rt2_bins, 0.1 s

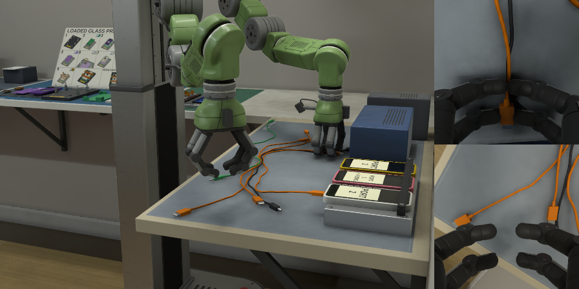R 344 -563 922, 0 1 -100, 77 64 0, 19, tips 18 -17 131, 18 17 131, -18 18 130, -18 -18 131. L 464 -123 847, 0 0 -100, 10 99 0, 0, tips 18 8 130, 18 -7 130, -18 -13 129, -18 15 129. Base. Camera 714 -1482 1251, -37 89 -26, 93 38 -2

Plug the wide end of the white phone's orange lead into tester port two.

0 128 128 128 128 128 128 217 128 128 128 128 128 128 128 128 128 128 128 128 128 128 129 128 128 128 255 128 128 128 128 129 127 128 129 127 128 127 127 128 128 128
